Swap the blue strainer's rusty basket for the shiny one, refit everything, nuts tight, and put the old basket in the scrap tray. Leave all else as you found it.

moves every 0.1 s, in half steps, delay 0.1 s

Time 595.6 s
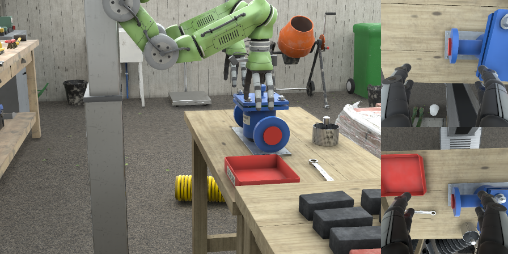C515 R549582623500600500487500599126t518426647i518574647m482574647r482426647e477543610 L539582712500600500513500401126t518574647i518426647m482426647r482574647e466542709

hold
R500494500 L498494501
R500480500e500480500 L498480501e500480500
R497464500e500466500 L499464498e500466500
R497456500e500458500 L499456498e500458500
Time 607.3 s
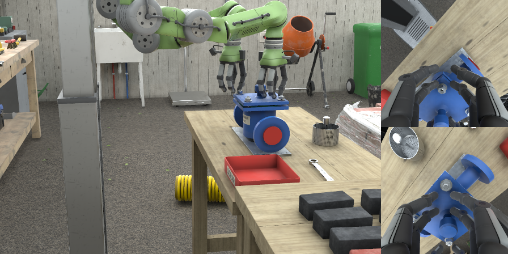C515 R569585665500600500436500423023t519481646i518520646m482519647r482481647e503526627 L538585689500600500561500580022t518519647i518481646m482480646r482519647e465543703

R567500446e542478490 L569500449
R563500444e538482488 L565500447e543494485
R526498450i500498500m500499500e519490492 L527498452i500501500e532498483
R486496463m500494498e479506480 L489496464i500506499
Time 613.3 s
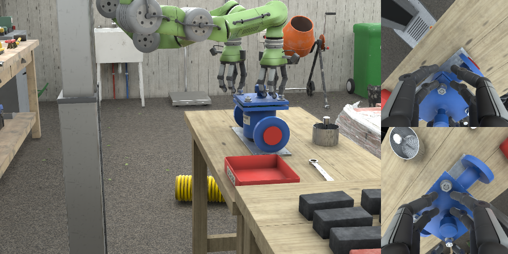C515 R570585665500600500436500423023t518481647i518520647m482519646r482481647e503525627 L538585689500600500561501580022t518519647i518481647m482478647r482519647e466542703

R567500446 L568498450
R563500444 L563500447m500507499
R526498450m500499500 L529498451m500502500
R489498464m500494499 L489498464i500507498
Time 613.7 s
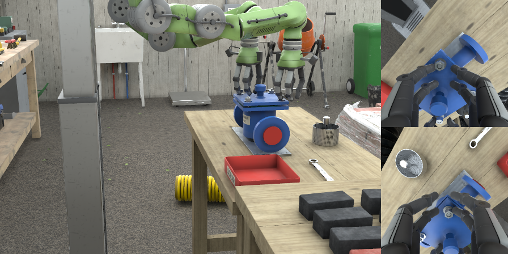C515 R581585654500600500436500423022t519481646i518519647m482521647r482481647e509523625 L550585679499600500561500580024t518519647i518479647m482481646r482519647e478541698

R453498499m500498500 L452498497i500502499
R434494534 L432496532
R427496553 L428496550
R434500556 L433500551
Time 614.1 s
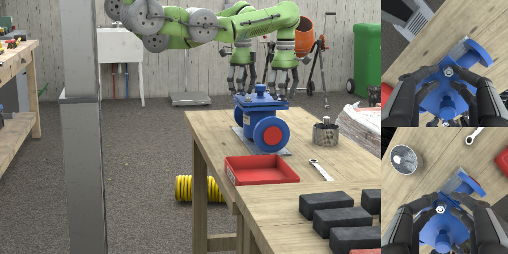C515 R570585658501600500437500423022t519481646i518519647m482519647r482480647e500526624 L539585682500600500561500580022t518520647i518481646m482481647r482520647e466543702

R473498548 L472500547
R511502534 L510502535
R546500500 L544500501
R561502465 L562502467
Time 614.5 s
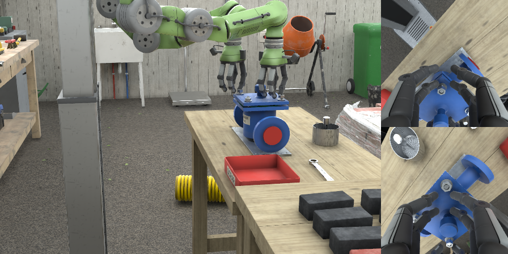C515 R570585665500600500436500423024t519481646i518521647m482519647r482481647e503526627 L538585689500600500561501580022t518519647i518481646m482479647r482519647e466542703

R565500447 L568500450
R559500444 L561500448m500505499
R526498450 L526496453i500503500
R488498465e480502482 L488498465
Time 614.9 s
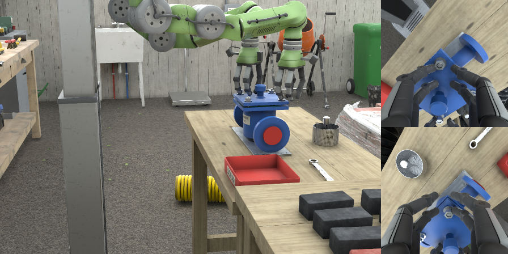C515 R581585654500600500436500423022t519481646i518519647m482520647r482481647e509524625 L550585679499600500561500580023t518519647i518480647m482481647r482519647e478541698

R451498500e462504490 L453498499e486502500
R434496534 L434496531
R429498552 L427498549
R437498553 L435500550
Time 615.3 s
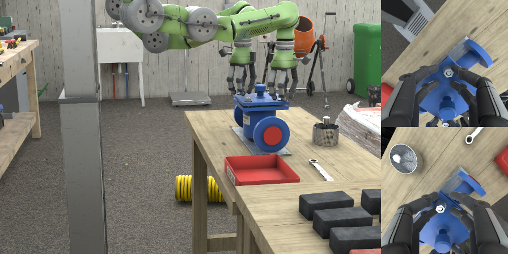C515 R570585658501600500437500423023t519480646i518519647m482519647r482480647e500525624 L538585683500600500561500580022t518520647i518481647m482481647r482520647e466543702

R474500547 L472500547
R511502534 L512500535
R544500501 L544502501
R555498467501502502500 L557498470501502502500
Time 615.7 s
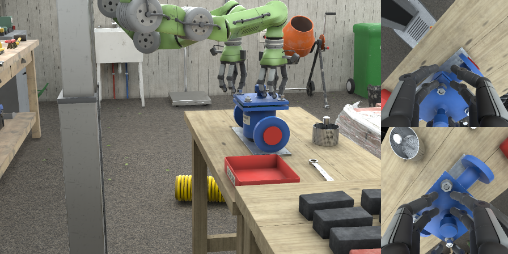C515 R570585665500600500437500423024t519481646i518521647m482519647r482481647e503525627 L538585689500600500561501580022t518519647i518481647m482479647r482519647e466543703

R534478462500508500500 L545478474502508499500
R505464472500520500500i500495499 L528464495502520499500m500506499
R471468469499552498500i500499500 L528468519499552498500m500502500
R446486457499584498500 L537484533499582498500
